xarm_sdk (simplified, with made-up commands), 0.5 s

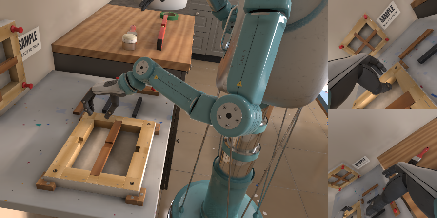R 460 -44 348, 7 87 -49, 86 -30 -41, 96, tips 15 -12 123, 21 106 124, 4 106 125. L 426 332 78, 20 11 -97, -92 -32 -22, 36, tips 15 -21 124, 24 -73 126, 6 -72 125. Base. Camera -25 917 579, 31 -78 -54, -90 -43 10
right.set_servo_cartesian([459.8, -43.7, 347.8, -139.9, -50.2, 37.9])
right.set_gripper_position(850)
right.move_thumb(15.0, -12.0, 123.1)
right.move_index(21.2, 105.6, 124.3)
right.move_middle(4.0, 106.3, 125.3)
left.set_servo_cartesian([426.1, 331.6, 78.3, -167.1, 2.3, -70.2])
left.set_gripper_position(319)
left.move_thumb(15.0, -21.3, 124.4)
left.move_index(24.4, -72.5, 125.6)
left.move_middle(6.2, -72.2, 124.9)
base.move(0.0, 0.0, 0.0)

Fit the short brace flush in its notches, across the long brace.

right.set_servo_cartesian([459.8, -43.8, 347.9, -139.9, -50.2, 37.9])
left.set_servo_cartesian([531.4, 267.9, 75.0, -176.6, 0.8, -71.0])
left.set_gripper_position(341)
left.move_thumb(15.0, -20.2, 124.3)
left.move_index(24.6, -73.3, 125.0)
left.move_middle(6.2, -73.7, 125.0)
base.move(0.0, -0.1, 0.0)
